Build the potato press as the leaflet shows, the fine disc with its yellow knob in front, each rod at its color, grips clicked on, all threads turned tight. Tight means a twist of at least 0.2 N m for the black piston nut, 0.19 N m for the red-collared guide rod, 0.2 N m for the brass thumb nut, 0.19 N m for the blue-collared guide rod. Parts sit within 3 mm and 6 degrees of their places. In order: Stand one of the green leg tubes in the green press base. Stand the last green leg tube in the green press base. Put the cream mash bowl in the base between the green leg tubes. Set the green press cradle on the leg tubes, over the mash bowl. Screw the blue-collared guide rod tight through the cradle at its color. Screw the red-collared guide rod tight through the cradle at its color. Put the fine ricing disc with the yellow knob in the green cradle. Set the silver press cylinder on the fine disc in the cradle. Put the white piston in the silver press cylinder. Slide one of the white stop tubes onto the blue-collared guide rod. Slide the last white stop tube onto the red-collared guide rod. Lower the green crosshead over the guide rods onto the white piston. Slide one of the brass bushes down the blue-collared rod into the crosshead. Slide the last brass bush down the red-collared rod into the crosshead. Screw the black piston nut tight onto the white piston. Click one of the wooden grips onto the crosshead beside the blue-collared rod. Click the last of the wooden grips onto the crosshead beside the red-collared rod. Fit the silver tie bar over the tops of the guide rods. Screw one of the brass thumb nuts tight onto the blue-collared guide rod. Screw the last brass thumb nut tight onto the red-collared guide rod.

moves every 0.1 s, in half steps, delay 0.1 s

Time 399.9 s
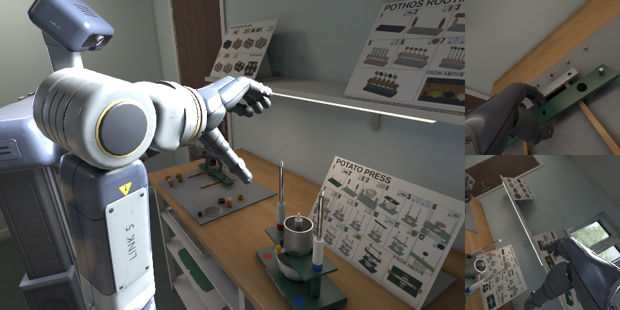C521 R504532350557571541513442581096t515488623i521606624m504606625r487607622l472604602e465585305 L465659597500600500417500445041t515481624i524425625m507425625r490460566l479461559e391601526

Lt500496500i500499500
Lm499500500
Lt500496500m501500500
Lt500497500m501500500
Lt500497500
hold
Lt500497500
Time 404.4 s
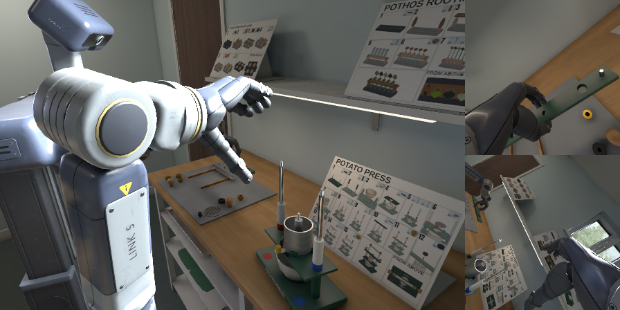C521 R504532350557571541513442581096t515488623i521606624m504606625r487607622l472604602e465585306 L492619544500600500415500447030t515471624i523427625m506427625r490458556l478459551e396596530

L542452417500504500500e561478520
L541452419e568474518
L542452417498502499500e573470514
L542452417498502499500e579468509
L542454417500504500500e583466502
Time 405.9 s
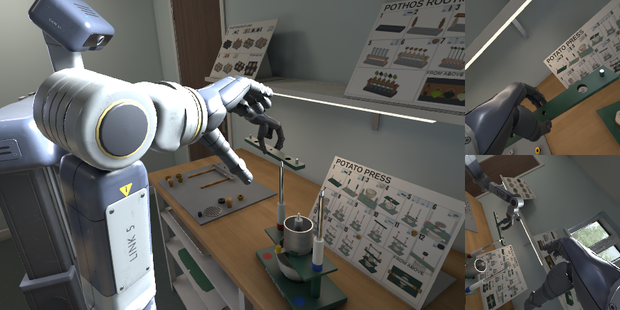C521 R504532349557571541513442581096t515488623i521606624m504606625r487607622l472604602e465585305 L527584476500600499410499455030t515471624i523427625m506427625r490458556l478459551e457569521

L531460411501506498500e557456435
L529462411500506500500e552454431
L528466408498506499500e545464428
L524470407499506497500e540468423
L518474405499506497500e534472423
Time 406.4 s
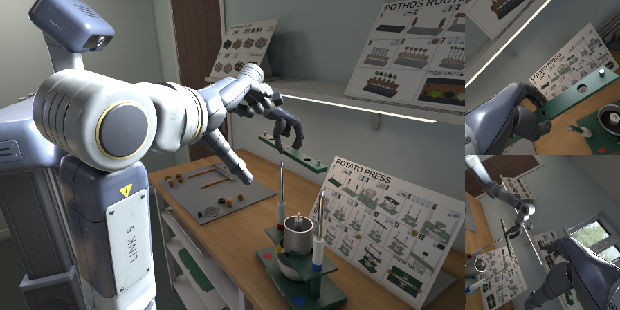C521 R504532349557571542513442581096t515488623i521606624m504606625r487607622l472604602e465585305 L537574448500600498408499461030t515471624i523427625m506427625r490458556l478459551e474557497

L511482403499506497500e528476421
Re501500503 L503490406499506497500e520482425
L495498414500506500500e517486430
L490502434t500488497m500505499r500499500
L490508455
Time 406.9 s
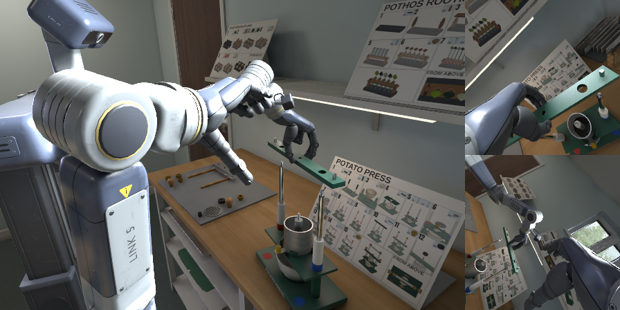C521 R504532349557571542513442581096t515488623i521606624m504606625r487607622l472604602e465585306 L539572423499600499406499466030t515471624i523427625m506427625r490458556l478459551e479552478

L490516478
L494516494
L496510501
hold
hold
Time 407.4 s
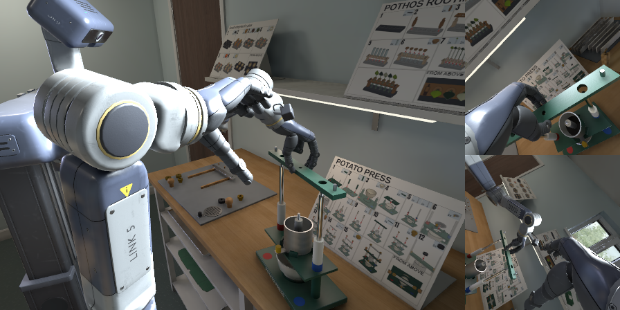C521 R504533349557571542513442581096t515488623i521606624m504606625r487607622l472604602e465585306 L538576420500600498406499465030t514471624i523426625m506426626r490457556l478459551e480555476

hold
hold
hold
L496496505
hold
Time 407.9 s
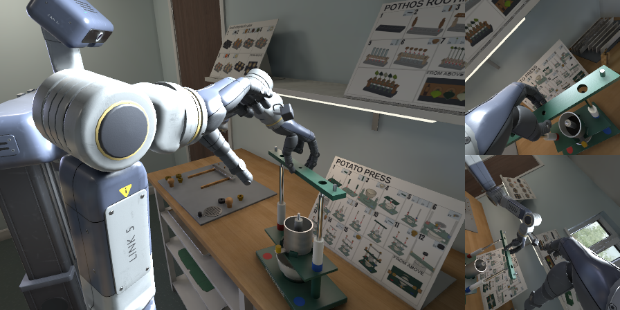C521 R504533349557571542513442581096t515488623i521606624m504606625r487607622l472604602e465585306 L538576420500600498406499466030t514471624i523426625m506426626r490457556l478459551e480555477

L494496504
hold
hold
L496498501
L496500501501498498500
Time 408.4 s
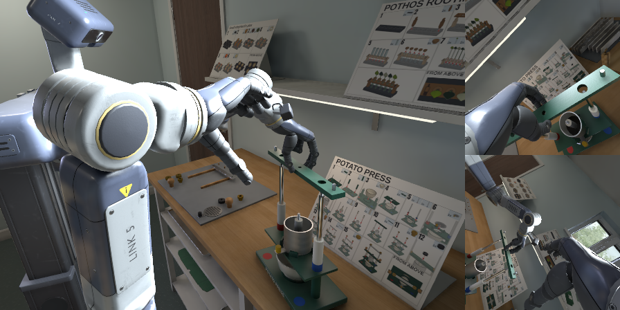C521 R504533349557571542513442581096t515488623i521606624m504606625r487607622l472604602e465585306 L538576420500600498406499466030t514471624i523426625m506426626r490457556l478459551e480555477

L496502501503498499500
L496504501502498501500
L498512499t502488497i500505500m500507499
L498524499
L497546501
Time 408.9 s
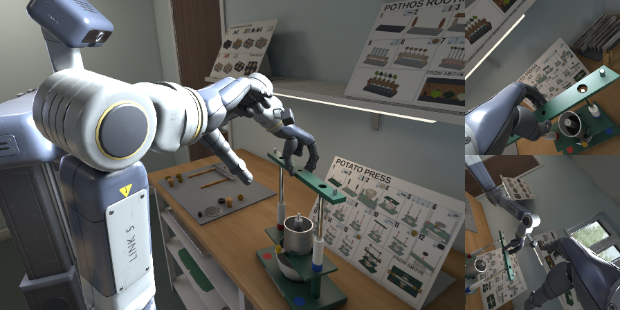C521 R504533349557571542513442581096t515488623i521606624m504606625r487607622l472604602e465585306 L538580420499600499407499464030t515471624i524426626m507426626r490457556l478459551e480557476

L497566503
L497578503e494542511
L497580501e493540508
L497566501e492538506
L496548501e493530502
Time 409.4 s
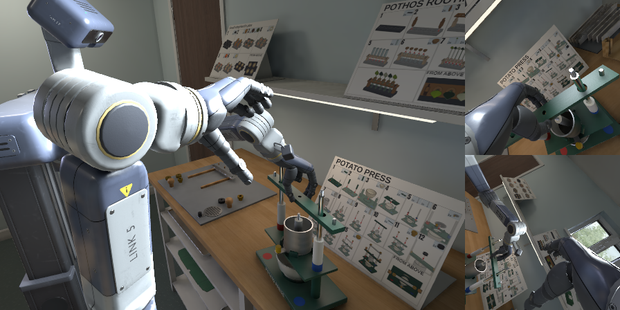C521 R504532349557571542513442581096t515488623i521606624m504606625r487607622l472604602e465585306 L538601420500600499407499464030t515471624i524426626m507426626r490457556l478459551e478569479

L495532503e497514501
L496518501
hold
hold
hold
L497498503501500498500
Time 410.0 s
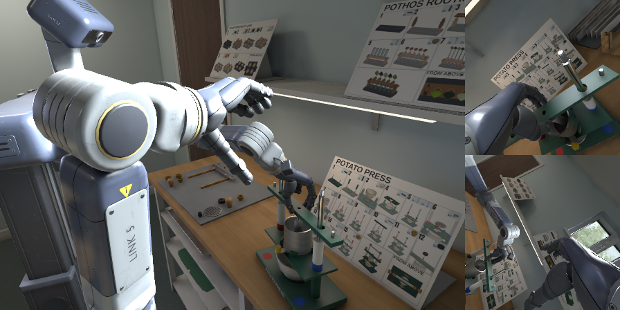C521 R504533349557571542513442581096t515488623i521606624m504606625r487607622l472604602e465585306 L538606420500600499407499464030t515471624i524426626m507426626r490457556l478459551e477571479

L497502503501500496500
L495502503499502496500
L495502503
L497502503
L497502503501500498500
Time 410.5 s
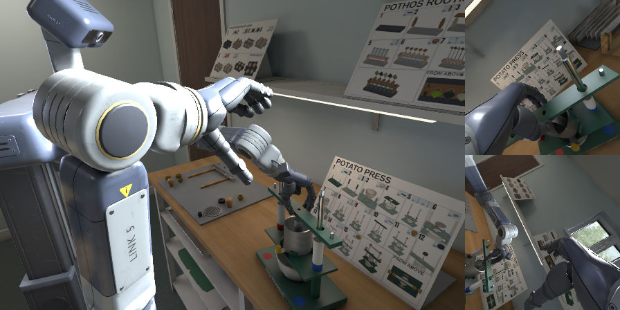C521 R504533349557571542513442581096t515488623i521606624m504606625r487607622l472604602e465585306 L538607420502600499406502465030t516471624i524426626m507426626r490457556l478459551e477572480

L497502503
L497504501
L496506501
L495506503
L495508503
